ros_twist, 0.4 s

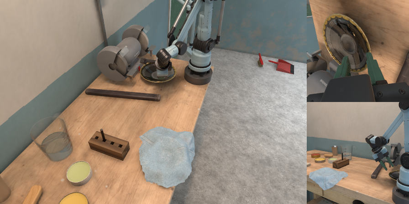R 240 4 97, -20 -54 -82, 28 76 -58, 36. Camera 616 798 713, -28 -67 -68, -92 39 -1

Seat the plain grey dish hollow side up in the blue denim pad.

twist: {linear: {x: 0.004, y: 0.002, z: -0.043}, angular: {x: 0.00, y: 0.00, z: 0.00}}
gripper: {position: 0.036}
